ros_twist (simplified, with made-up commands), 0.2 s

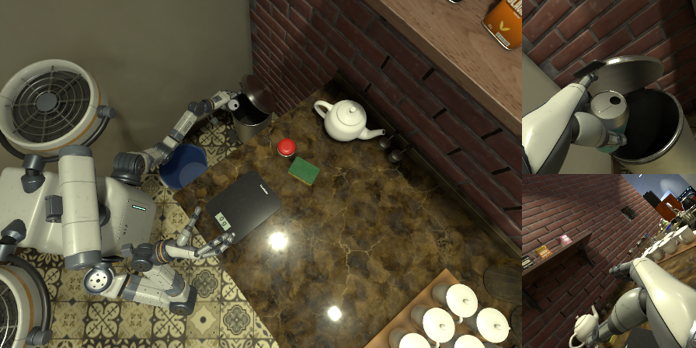R 410 14 1003, 53 85 8, 80 -53 30, 96, tips 15 -12 123, 21 106 124, 4 106 125, -13 107 122, -28 104 102. L 306 658 466, 33 24 -91, -59 -70 -40, 82, tips 20 -21 128, 27 -144 96, 1 -94 128, -17 -87 125, -29 -104 102. Camera 551 -19 1697, -4 25 -97, 99 12 -1

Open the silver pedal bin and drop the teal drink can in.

right_twist: {linear: {x: 0.000, y: 0.000, z: 0.000}, angular: {x: 0.00, y: 0.00, z: 0.00}}
right_gripper: {position: 0.096}
right_thumb: {thumb_x: 0.000, thumb_y: 0.000, thumb_z: 0.000}
right_index: {index_x: 0.000, index_y: 0.000, index_z: 0.000}
right_middle: {middle_x: 0.000, middle_y: 0.000, middle_z: 0.000}
right_ring: {ring_x: 0.000, ring_y: 0.000, ring_z: 0.000}
right_little: {little_x: 0.000, little_y: 0.000, little_z: 0.000}
left_twist: {linear: {x: 0.144, y: 0.079, z: 0.075}, angular: {x: 0.18, y: -0.27, z: -0.01}}
left_gripper: {position: 0.067}
left_thumb: {thumb_x: 0.000, thumb_y: 0.000, thumb_z: 0.000}
left_index: {index_x: 0.000, index_y: 0.000, index_z: 0.000}
left_middle: {middle_x: 0.000, middle_y: 0.000, middle_z: 0.000}
left_ring: {ring_x: 0.000, ring_y: 0.000, ring_z: 0.000}
left_little: {little_x: 0.000, little_y: 0.000, little_z: 0.000}
